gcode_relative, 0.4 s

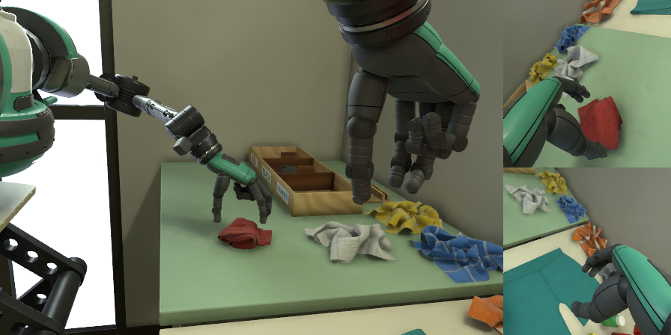R 503 -380 278, -1 1 -100, 89 45 0, 49, tips 15 15 125, 23 79 126, 6 79 126, -10 40 66, -22 39 59. L 470 86 58, 9 -4 -100, -95 30 -9, 81, tips 15 1 125, 24 -95 126, 7 -95 126, -10 -40 66, -22 -39 59. Base. Camera 312 -685 377, 22 94 -26, 98 -21 4

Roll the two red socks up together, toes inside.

T2 G91 G1 X0.4 Y0.0 Z-9.6 A0.0 B0.0 C0.0 S87.3
T2 M100 (thumb) 0.0 2.1 0.0
T2 M100 (index) 0.0 -2.3 0.0
T2 M100 (middle) 0.0 -1.6 0.0
